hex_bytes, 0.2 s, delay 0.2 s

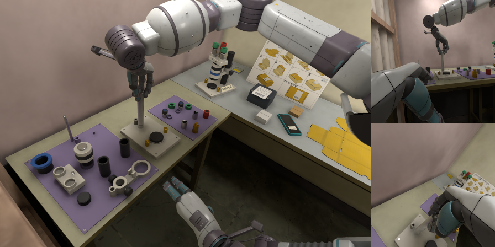R -113 453 663, -2 100 0, 36 1 93, 14, tips 21 40 153, 33 75 155, 8 74 154. L 87 605 341, -5 73 68, 78 46 -43, 119, tips 21 14 152, 30 -130 154, 6 -130 154. Base. Camera 636, 8 65 75, 99 -13 0

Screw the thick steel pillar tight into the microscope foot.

8038058017FB7FD7F1E337D374F83480485A819800840813800800800800800800000800800800800800800800800800800800800
